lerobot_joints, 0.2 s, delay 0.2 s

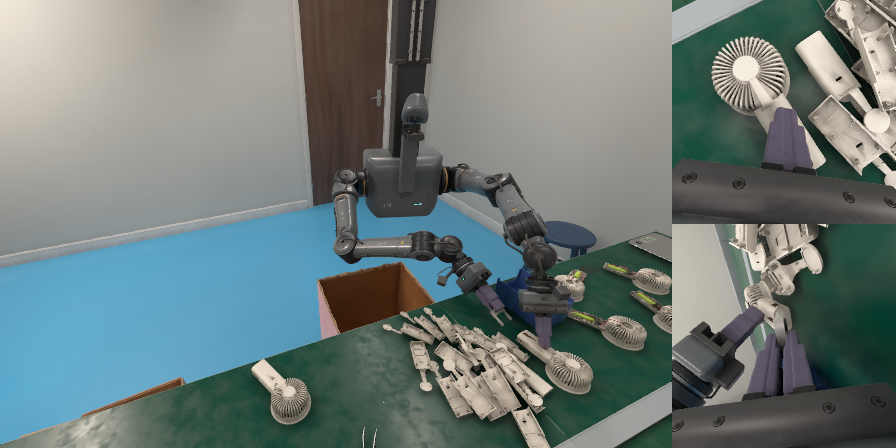R joints 65 6 -58 82 -29 -52 -16, 689 135 803, 81 42 -41, -36 -19 -91, 8. L joints 108 6 -125 32 -55 23 -70, 809 199 800, 53 -3 -85, -27 -95 -14, 0. Torso joints 85. Base. Camera 1348 -307 1452, -87 1 -48, 2 100 -3
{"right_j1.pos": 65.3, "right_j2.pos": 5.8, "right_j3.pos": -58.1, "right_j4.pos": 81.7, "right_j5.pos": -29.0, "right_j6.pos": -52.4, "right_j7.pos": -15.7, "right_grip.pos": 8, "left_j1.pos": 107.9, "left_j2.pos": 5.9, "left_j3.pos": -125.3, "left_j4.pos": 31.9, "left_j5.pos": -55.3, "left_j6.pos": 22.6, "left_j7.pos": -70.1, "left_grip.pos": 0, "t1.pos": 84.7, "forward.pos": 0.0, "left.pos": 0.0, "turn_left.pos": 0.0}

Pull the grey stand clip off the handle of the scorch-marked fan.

{"right_j1.pos": 65.0, "right_j2.pos": 6.0, "right_j3.pos": -58.0, "right_j4.pos": 82.2, "right_j5.pos": -29.2, "right_j6.pos": -52.6, "right_j7.pos": -15.5, "right_grip.pos": 6, "left_j1.pos": 107.5, "left_j2.pos": 9.0, "left_j3.pos": -122.9, "left_j4.pos": 38.0, "left_j5.pos": -54.5, "left_j6.pos": 18.0, "left_j7.pos": -68.7, "left_grip.pos": 0, "t1.pos": 84.4, "forward.pos": 0.0, "left.pos": 0.0, "turn_left.pos": 0.0}
